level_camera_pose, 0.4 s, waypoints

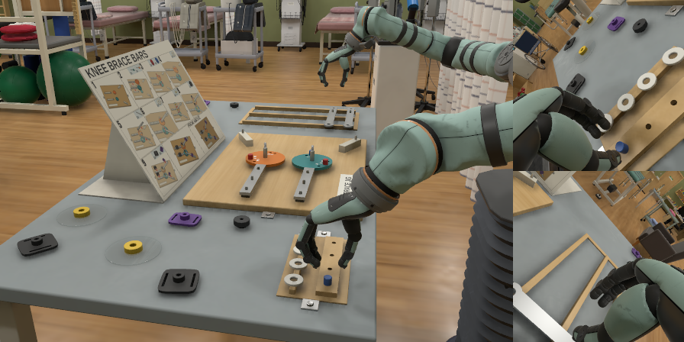R 227 312 1469, 0 100 0, -97 0 22, 34, tips 12 16 104, 18 62 105, 3 63 105. L 100 379 609, 0 100 1, 98 0 -21, 24, tips 12 -21 104, 20 -58 105, 5 -58 105. Base. Camera 432, 0 37 93, 100 1 0
R557578617500600500403500522034t500500500i500500500m500500500 L525595402500600501598500479024t500500500i500500500m500500500 B500500500

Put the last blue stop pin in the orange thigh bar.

L525601402500600500598500479024
